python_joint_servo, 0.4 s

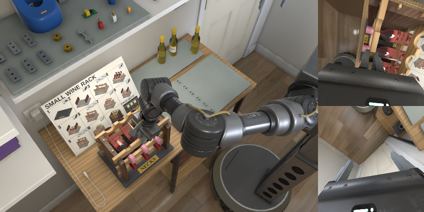R joints 141 54 -141 119 -71 21 -172, 431 -420 291, 0 0 -100, 68 74 0, 110. L joints 128 59 -141 97 -75 4 21, 481 572 231, 5 23 -97, 98 -18 1, 12. Torso joints 874. Base. Camera 135 903 1216, 34 -42 -84, -78 -62 0
right.servo_j([2.469, 0.940, -2.467, 2.079, -1.237, 0.367, -2.995])
right.gripper.move(0.110)
left.servo_j([2.240, 1.030, -2.465, 1.686, -1.317, 0.069, 0.359])
left.gripper.move(0.012)
torso.move(0.874)
base.move(0.000, 0.000, 0.000)

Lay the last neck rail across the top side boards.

right.servo_j([2.470, 0.941, -2.467, 2.079, -1.238, 0.368, -2.996])
left.servo_j([2.220, 1.039, -2.455, 1.670, -1.304, 0.080, 0.343])
left.gripper.move(0.011)
